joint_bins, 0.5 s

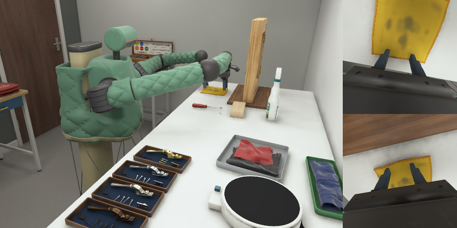R joints 104 -17 -94 69 -78 87 -85, 660 452 37, 7 -1 -100, -16 -99 0, 53. L joints 135 92 -120 134 92 -91 34, 523 475 37, 20 -3 -98, -16 -99 0, 54. Torso joints 457. Base. Camera 651 -1322 558, -19 90 -39, 98 21 0

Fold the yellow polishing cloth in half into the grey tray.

126 129 126 130 126 126 129 123 124 128 127 129 124 132 129 125 128 128 128 128
